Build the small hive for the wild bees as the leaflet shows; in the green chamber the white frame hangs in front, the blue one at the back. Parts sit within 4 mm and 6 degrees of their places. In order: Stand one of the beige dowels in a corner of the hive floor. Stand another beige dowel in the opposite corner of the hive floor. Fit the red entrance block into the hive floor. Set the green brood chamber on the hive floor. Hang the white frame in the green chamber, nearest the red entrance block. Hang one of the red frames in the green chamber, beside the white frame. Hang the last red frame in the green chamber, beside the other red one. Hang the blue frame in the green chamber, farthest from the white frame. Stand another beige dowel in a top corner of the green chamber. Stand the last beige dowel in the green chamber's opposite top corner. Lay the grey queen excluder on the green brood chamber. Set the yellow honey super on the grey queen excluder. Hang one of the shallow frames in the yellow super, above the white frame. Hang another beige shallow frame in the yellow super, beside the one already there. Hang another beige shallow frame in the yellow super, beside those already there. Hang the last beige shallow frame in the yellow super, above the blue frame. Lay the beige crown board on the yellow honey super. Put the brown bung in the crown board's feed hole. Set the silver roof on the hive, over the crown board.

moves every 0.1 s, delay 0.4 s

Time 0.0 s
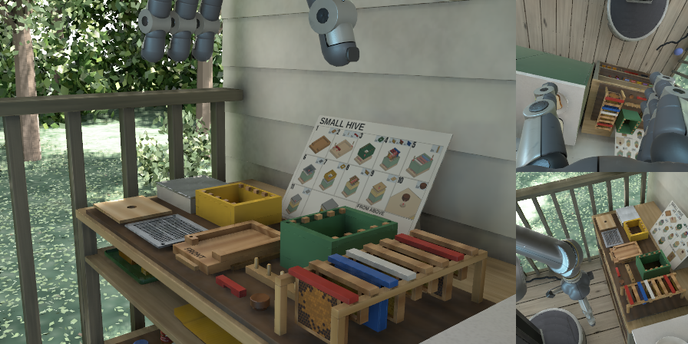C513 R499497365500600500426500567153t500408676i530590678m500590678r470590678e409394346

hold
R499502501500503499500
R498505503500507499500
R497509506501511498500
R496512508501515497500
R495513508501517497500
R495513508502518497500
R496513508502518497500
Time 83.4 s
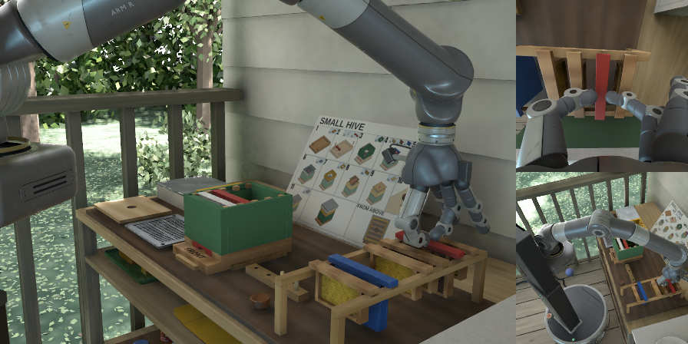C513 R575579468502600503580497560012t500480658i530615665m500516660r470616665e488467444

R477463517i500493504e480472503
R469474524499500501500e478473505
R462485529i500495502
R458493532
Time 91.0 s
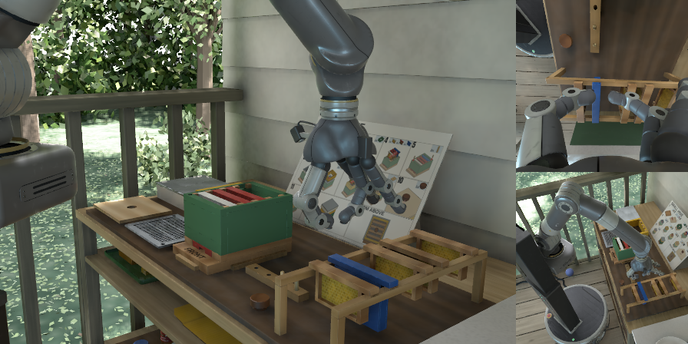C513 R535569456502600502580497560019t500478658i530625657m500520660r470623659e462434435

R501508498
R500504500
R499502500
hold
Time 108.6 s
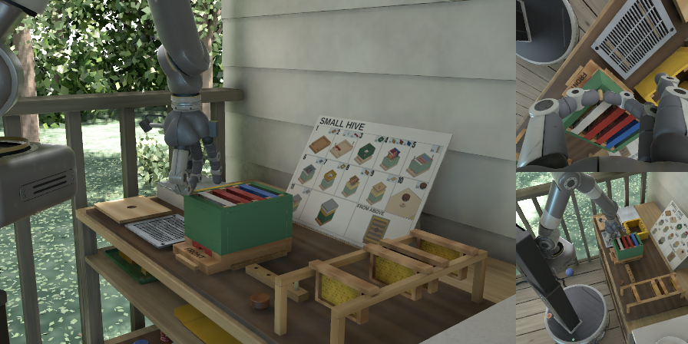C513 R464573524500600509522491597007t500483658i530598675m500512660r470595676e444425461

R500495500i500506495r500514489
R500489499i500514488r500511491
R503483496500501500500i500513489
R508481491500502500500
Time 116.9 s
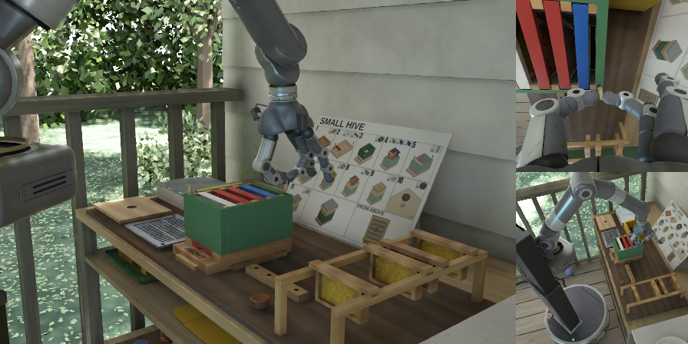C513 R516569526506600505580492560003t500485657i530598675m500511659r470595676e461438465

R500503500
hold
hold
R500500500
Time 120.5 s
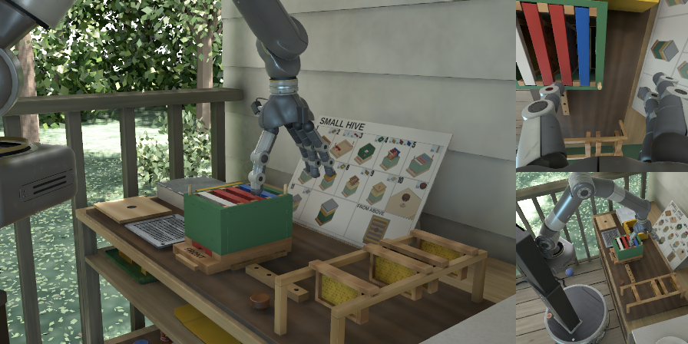C513 R516565526506600505580493560145t500415678i530593677m500582680r470595676e459436464

R498488501
R494480503
R487477506
R475484510499500501500
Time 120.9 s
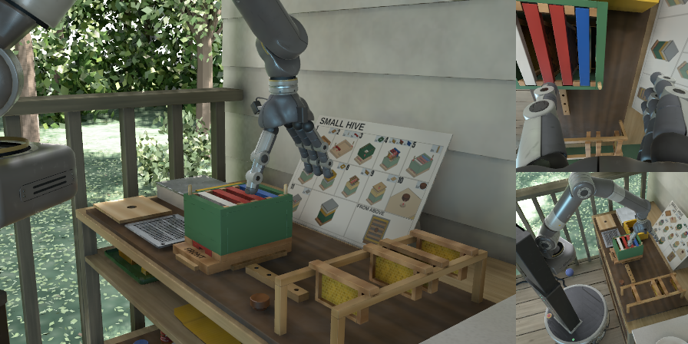C513 R516565526505600505580493560153t500407676i530591678m500590678r470591678e459436464

R466494514
R459503517499500501500
R454508518499500501500
R453509519499500502500e489497510
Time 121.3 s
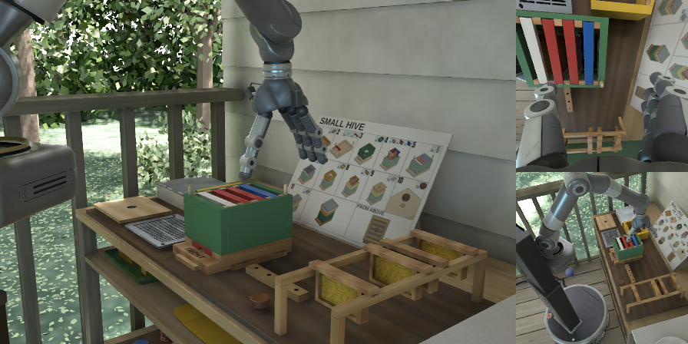C513 R512556528506600505580492560153t500407676i530590678m500590678r470591678e455432463

R453510519499500502500e491499511
R453510519499500501500e490499513
R452510520499500501500
R453512519499500502500
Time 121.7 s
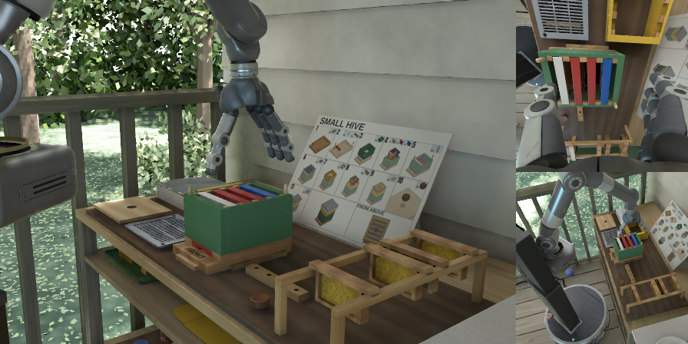C513 R492558535504600503580495560153t500407676i530590678m500590678r470591678e447429467

R456517518
R459524517500500502500
R462531515
R470538512499500501500
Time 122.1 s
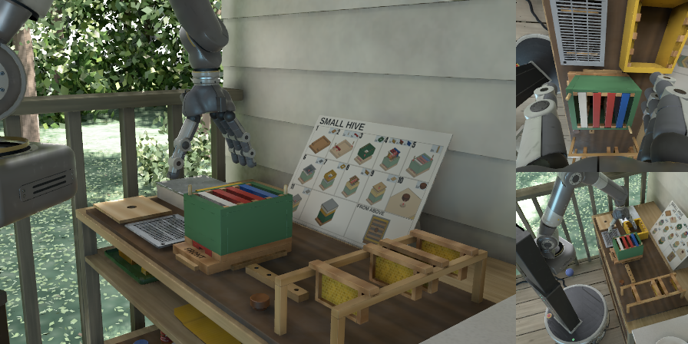C513 R471563543502600502580497560153t500407676i530590678m500590678r470591678e442428472

R478542509
R486541506
R492536503
R497525501e508515513
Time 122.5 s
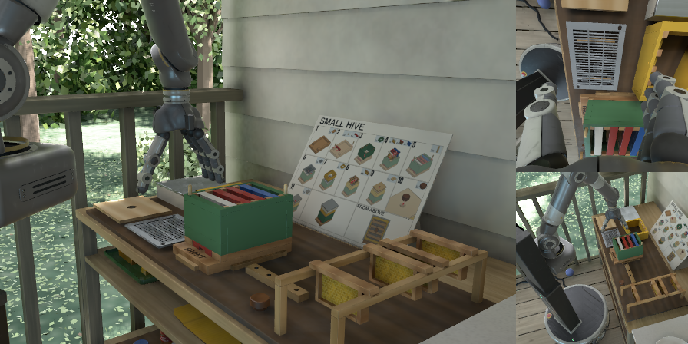C513 R453575550500600500580499560153t500407676i530590678m500590678r470591678e440432482

R500516500501499500500e507510506
R501508500
R500504500
hold
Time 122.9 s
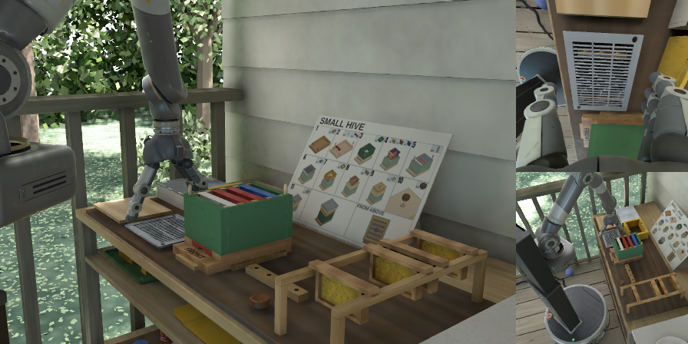C513 R448592552500600499580501560153t500407676i530590678m500590678r470591678e442441495

hold
hold
hold
hold
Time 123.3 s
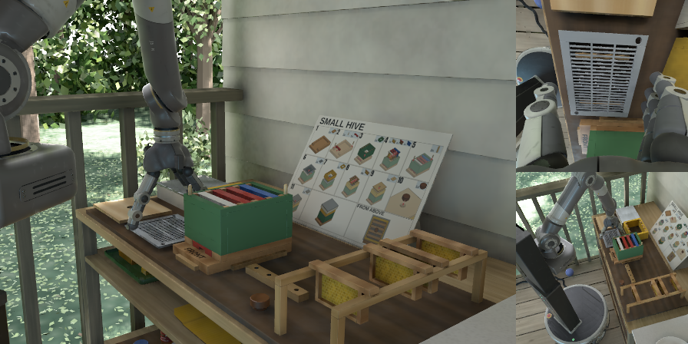C513 R448595552500600500580500560153t500407676i530590678m500590678r470591678e443444497

R500506500
R500511500
R499513500
R499512500
R500509500
R500505500
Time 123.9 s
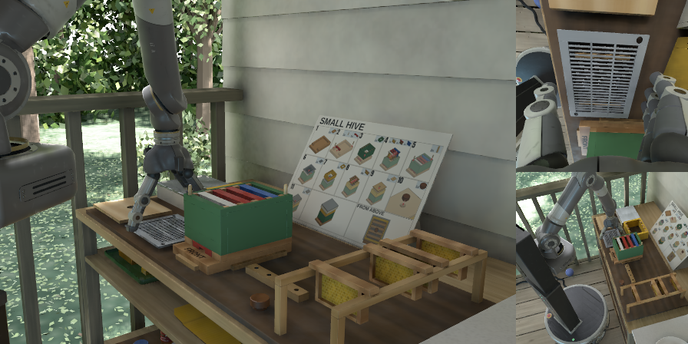C513 R448597552500600500580500560153t500407676i530590678m500590678r470591678e444445498

hold
R500500500
hold
hold
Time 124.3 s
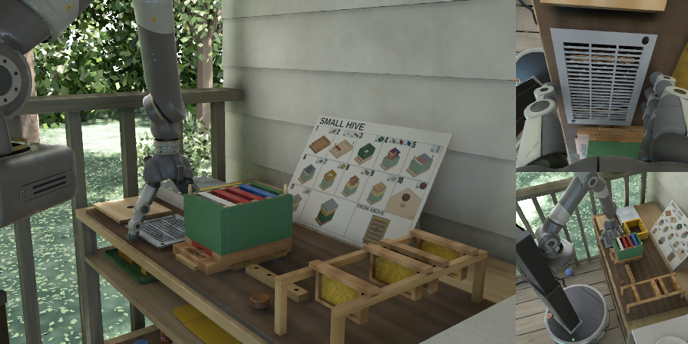C513 R448602552500600500580500560153t500407676i530590678m500590678r470591678e444448501

Rt500509500i500491500m500492500r500491500
Rt500512500i500488500m500488500r500487500
Rt500511499i500488500m500490499r500488500
Rt500502500i500499500r500499500
Rt500503503i500500501m500501501r500500501
Rt500511505i500497502m500499502r500497502
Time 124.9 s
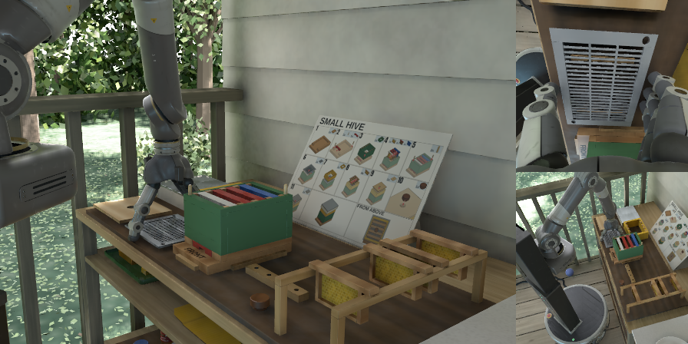C513 R448602552500600500580500560149t500412677i530584678m500585679r470585678e444448501

Rt500516505i500493502m500495503r500493502
Rt500514504m500493502
R500497500t500514503i500490502m500492502r500490502
R500491500
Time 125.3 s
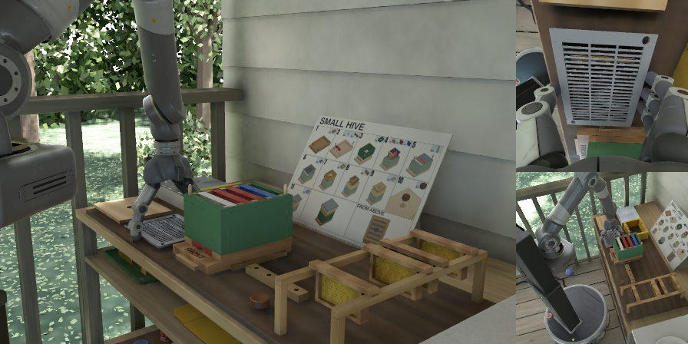C513 R448602552500600500580500560144t500414677i530581678m500582678r470581678e444448501

R500480500i500491502r500491502
R500468499t500515503m500493501
R501457499500501500500
R502450499
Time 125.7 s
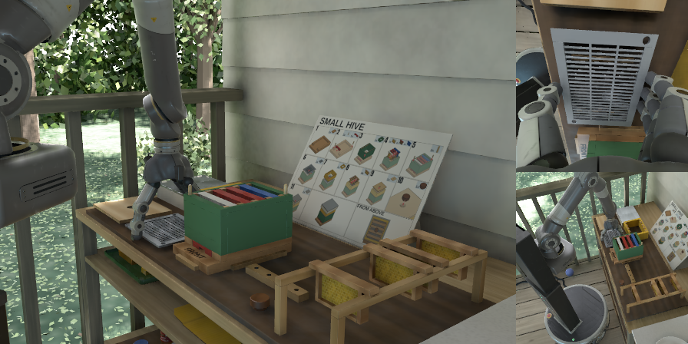C513 R448601552500600500580500560141t500416677i530580678m500581679r470580678e444448501

R504448497499505500500
R509450494499510501500
R513458491500514501500e492481473
R517469489500517500500
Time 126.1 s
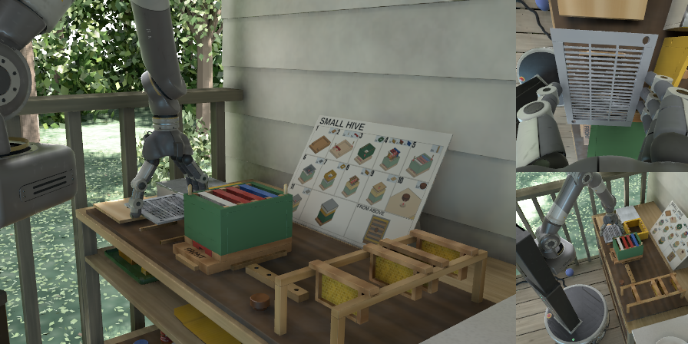C513 R448585552500600501580499560141t500416677i530580679m500580679r470580678e441439493

R518479489499519500500
R517485489499519501500
R518489488499518501500
R518492488500518500500
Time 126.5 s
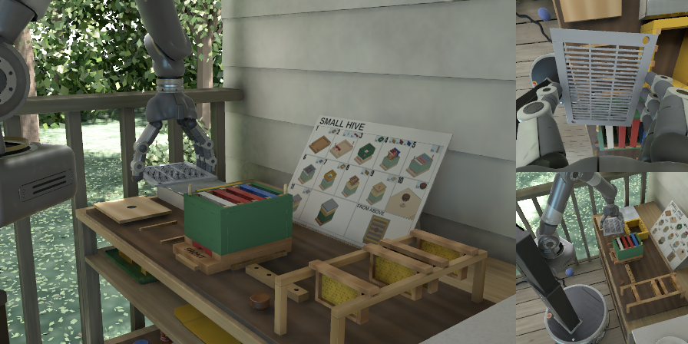C513 R452565549500600501589499545141t500416677i530580679m500580679r470580678e436429480

R518495488500518500500
R517497489500518500500
R517499488500518500500
R517499488499518500500
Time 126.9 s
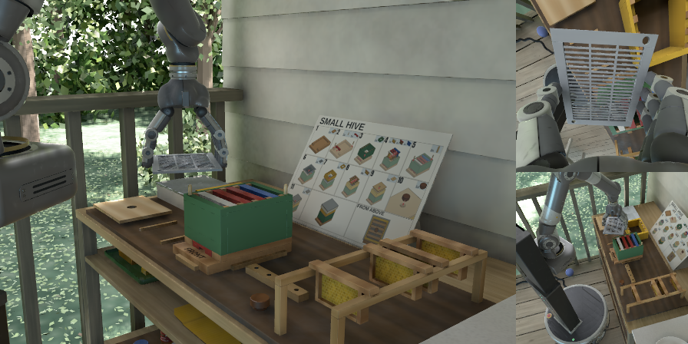C513 R460559544499600500598500518141t500416677i530580679m500580679r470580678e434425474

R517499488499518500500
R517500489500518499500
R518500489500518499500
R518499488500518500500
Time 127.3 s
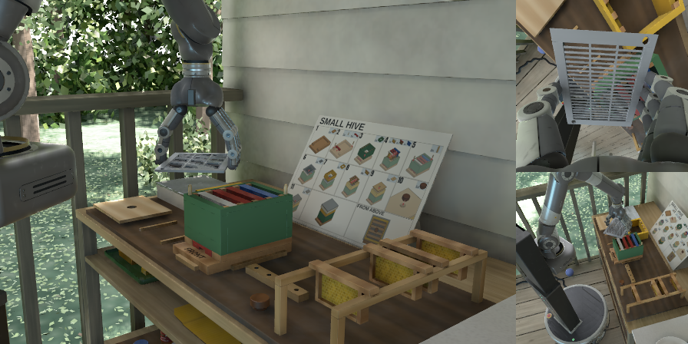C513 R468558539499600500599501489141t500416677i530580679m500580679r470580678e434424472

R517499488500518500500
R517500488500518500500
R517500488500518499500e505501496
R517500488500518499500
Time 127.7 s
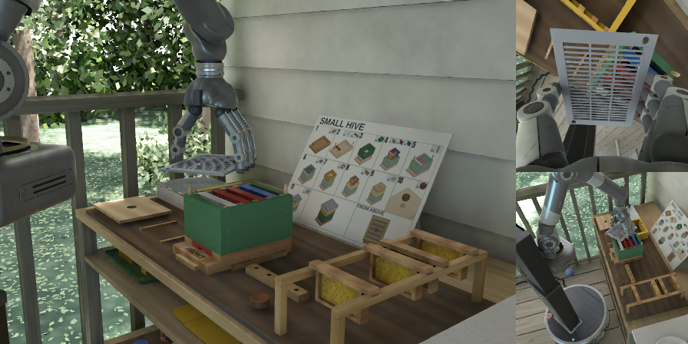C513 R476558534500600500592500462141t500416677i530580679m500580679r470580678e434424471

R517503488500518500500
R516509489500517500500
R512514492500513500500
R507515496500507500500
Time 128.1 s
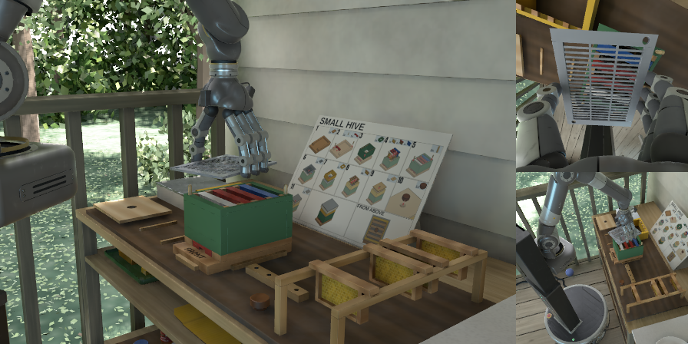C513 R484558529500600500578500437141t500416677i530580679m500580679r470580678e436424470

R502512498
R500506500
R500502500
hold
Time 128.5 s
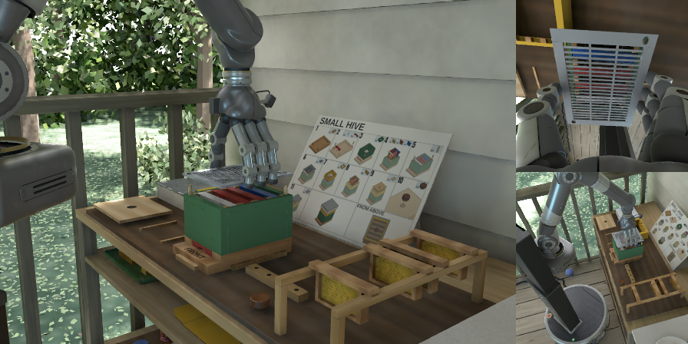C513 R490562524500600500561501421141t500416677i530580679m500580679r470580678e439426471

hold
hold
hold
hold
R500500500500501500500
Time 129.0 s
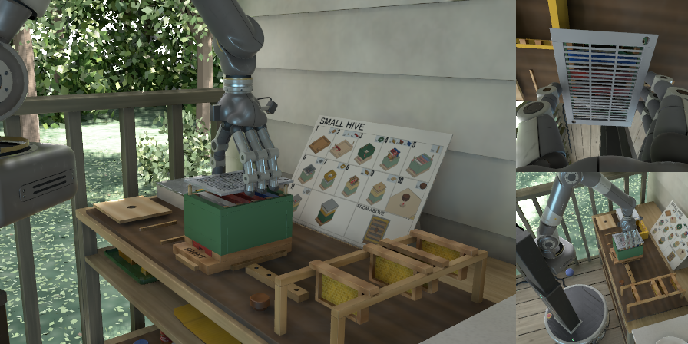C513 R490565524500600500561500421141t500416677i530580679m500580679r470580678e441428473

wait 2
R500501500
R499501500501500500500
R499502500
R499502499
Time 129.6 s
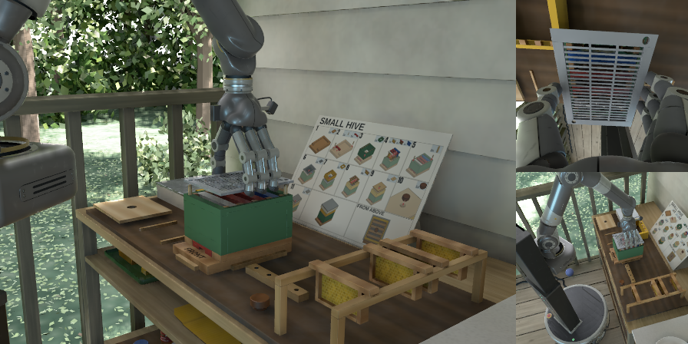C513 R490565524500600500560500420141t500416677i530580679m500580679r470580678e441428473

R500503500
R500504500
R500507500
R500509500
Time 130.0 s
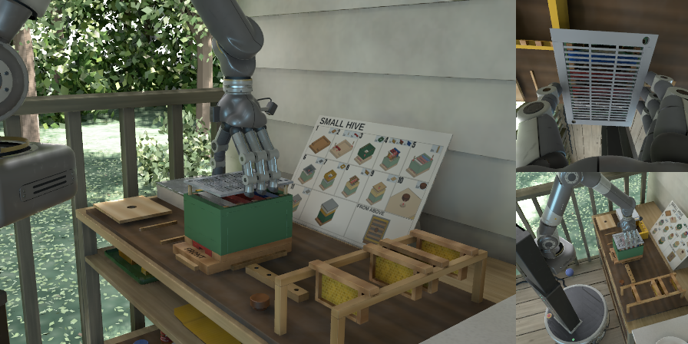C513 R490565524500600501560501420141t500416677i530580679m500580679r470580678e441428473

R500510500
R500510500
R500506500
hold
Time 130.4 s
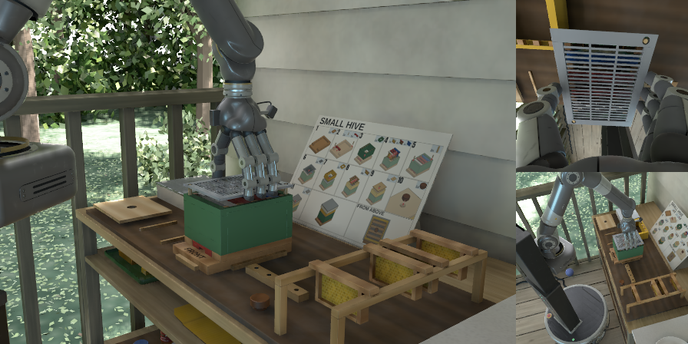C513 R490568524500600501560501420141t500416677i530580679m500580679r470580678e442428473

hold
hold
Rt500512502i500494501m500495501r500494501
Rt500504501i500498500m500498500r500498500
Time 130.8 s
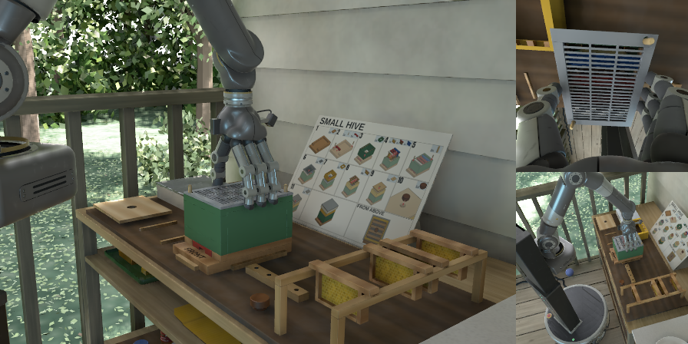C513 R490571524500600501560501420141t500416677i530580678m500580679r470580678e444430475

R500499500t500499500i500501500m500501500r500501500
Rt500498500i500502500m500502500r500502500
Rt500497501i500503501m500503501r500503501
Ri500504501m500504501r500504501
Rt500495499i500505500m500506500r500505500
Rt500495499i500505500m500505500r500505500
R500499500
R500495500i500502500m500501500r500502500
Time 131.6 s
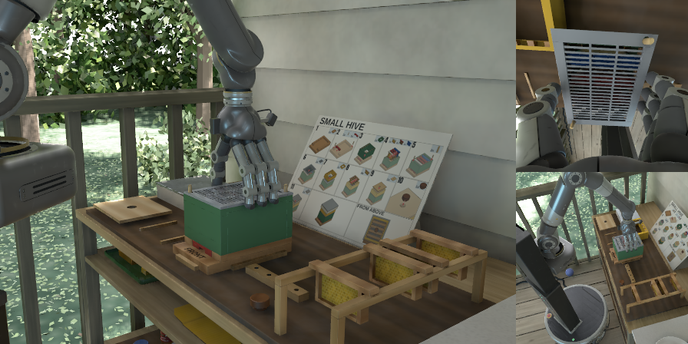C513 R490571524500600501560501420147t500413677i530583678m500583678r470583678e443430475

R500489501
R499479504500497500500
R499473508500493500500
R500477515500488500500
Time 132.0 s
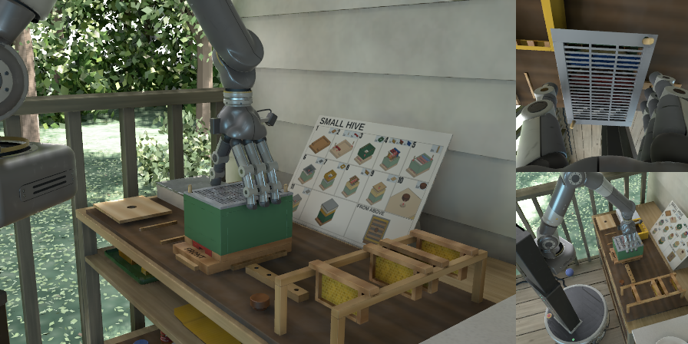C513 R490571524500600501560501420153t500407676i530590678m500590678r470590678e443430475

R500487520500484500500
R499497523500483500500
R499503523500482500500
R499506524500482500500
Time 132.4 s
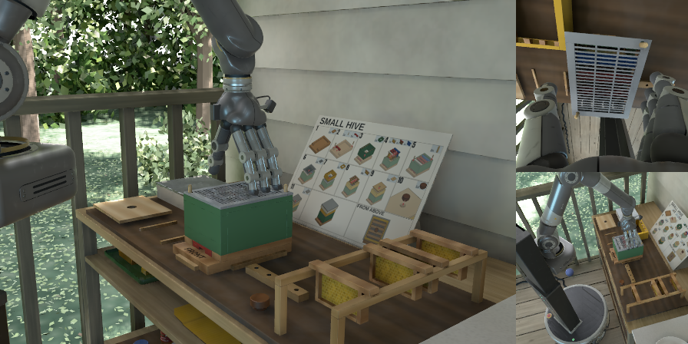C513 R490563526500600502564501423153t500407676i530591678m500590678r470591678e440427472

R500507524500482499500
R499507523500482499500e511511509
R499507522500483500500
R500507522500483500500
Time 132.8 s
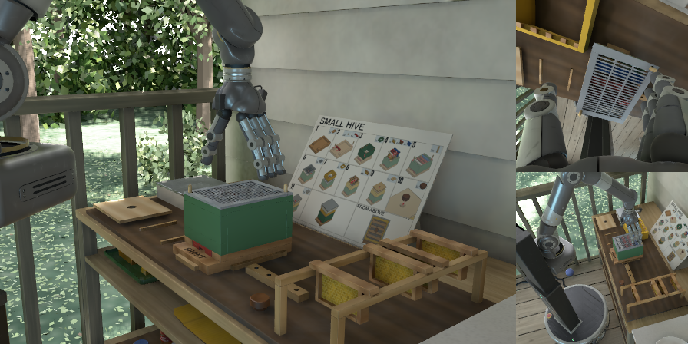C513 R490560536500600501582501443153t500407676i530591678m500590678r470591678e441429475

R499507524500482499500
R498507524501482499500
R499507522501482500500
R500507522500482500500
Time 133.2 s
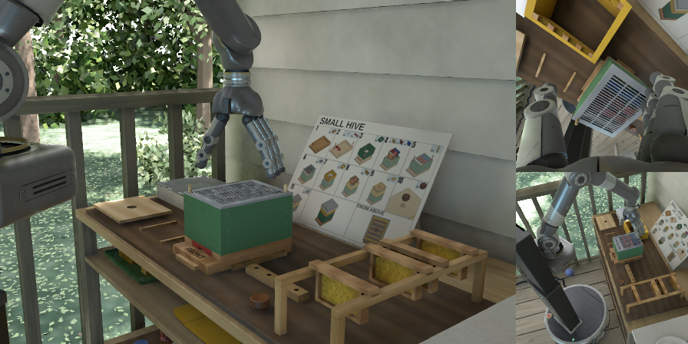C513 R489563546500600501594500467153t500407676i530591678m500590678r470591678e446434480

R500507523500483499500
R498506524500483499500
R498506523500482500500
R500507523500482500500
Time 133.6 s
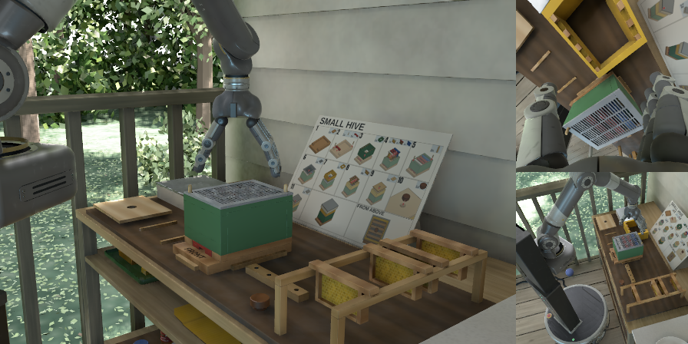C513 R488566556500600501600500495153t500407676i530591678m500590678r470591678e450439485

R500508522500482499500
R499508523501482499500
R498509523501483500500
R500515520500485500500
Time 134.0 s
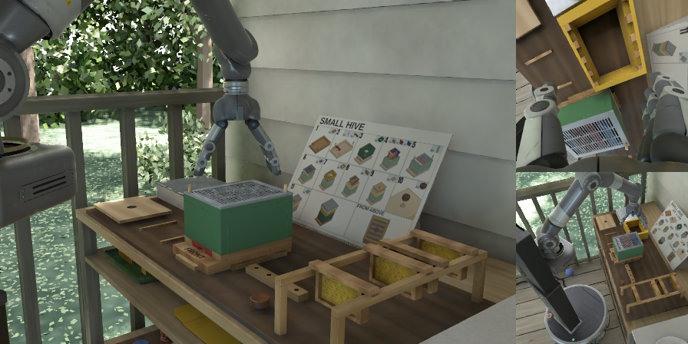C513 R488569567500600501597499523153t500407676i530591678m500590678r470591678e452446492

R500521517500487499500
R499520511500492499500
R499515504501497500500e506510503
R500509500501499500500e506505499
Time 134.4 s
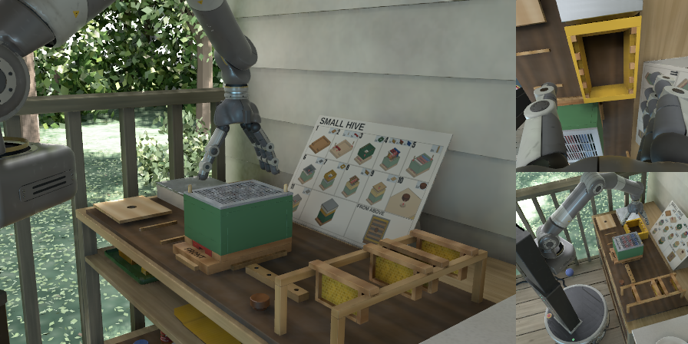C513 R487573577501600501587499549153t500407676i530591678m500590678r470591678e455454498

R501504499
R500502501
hold
hold
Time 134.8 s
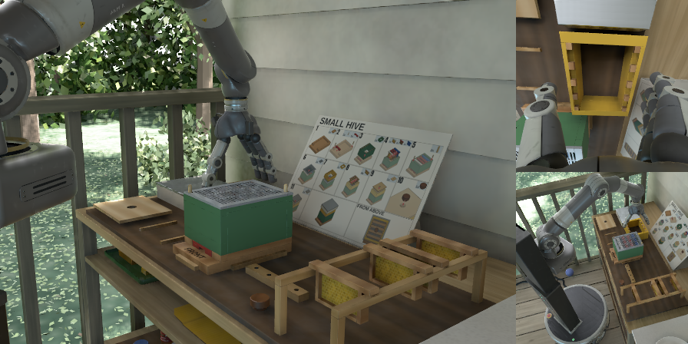C513 R487581582501600501580499560153t500407676i530591678m500590678r470591678e457461502

hold
hold
R500503500
R500508500
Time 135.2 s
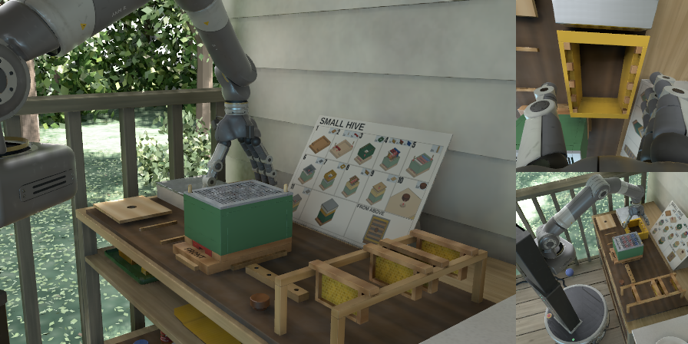C513 R487583582501600501580499560153t500407676i530591678m500590678r470591678e458462502

R500513500
R500516500
R500513500
R500509499
R500505499
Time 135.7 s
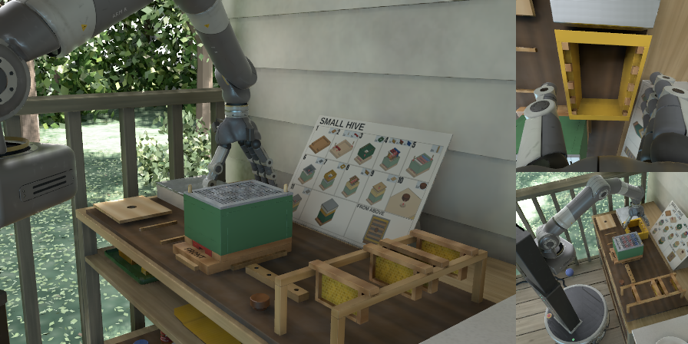C513 R487585582501600501580499560153t500407676i530591678m500590678r470591678e458463503

R500503500
hold
hold
hold
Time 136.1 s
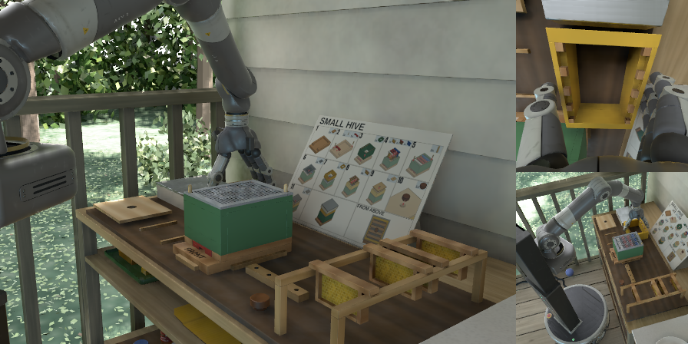C513 R487590582501600501580499560153t500407676i530591678m500590678r470591678e459466504

Rt500509500i500491500m500492500r500491500
Rt500512500i500488500m500488500r500488500
Rt500511499i500490499m500490499r500490499
Rt500502500i500498500m500499500r500498500
Rt500506503i500499501m500500501r500499501
Rt500515506i500495503m500495503r500494503
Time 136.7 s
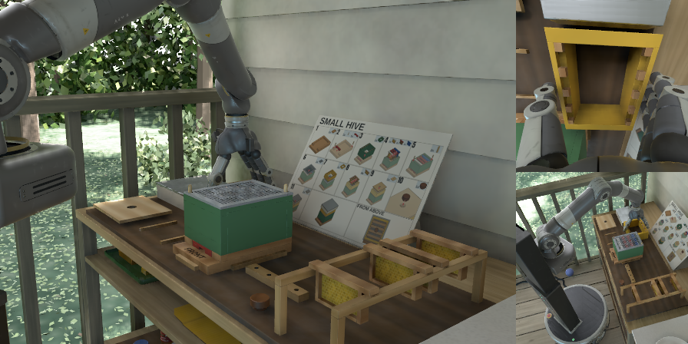C513 R487591582501600501580499560153t500409677i530588679m500588679r470588679e459466505

Rt500523506i500490503m500490503r500490503
hold
R501497500t500523504i500488502m500488502r500487502
R501491500
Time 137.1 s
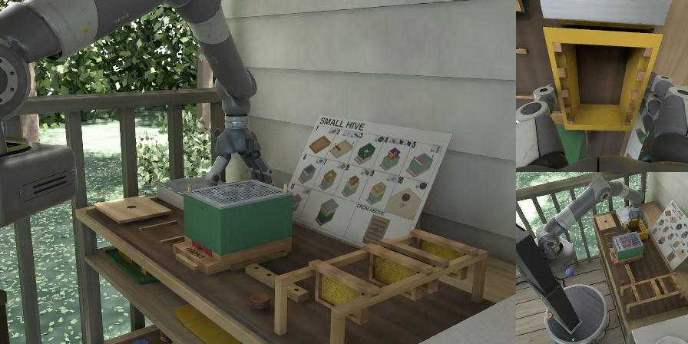C513 R487591582501600501580499560144t500414676i530581678m500582678r470581678e459466505

R500480500
R499466500i500487503
R500454499
R500447498500501500500
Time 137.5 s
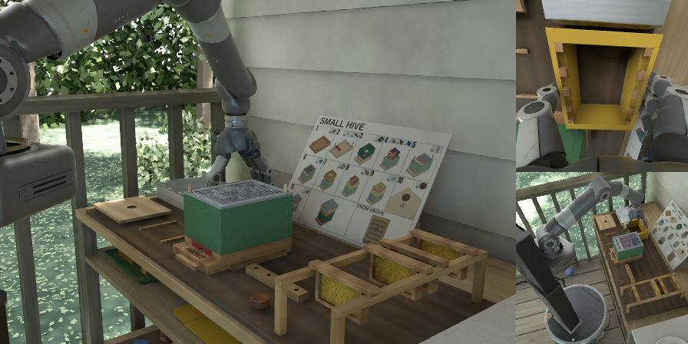C513 R487590582501600501580499560141t500417677i530581679m500581679r470581679e459466504

R500446495500504500500
R500448489499509500500e490474482
R500455483499513501500
R501465479500516501500
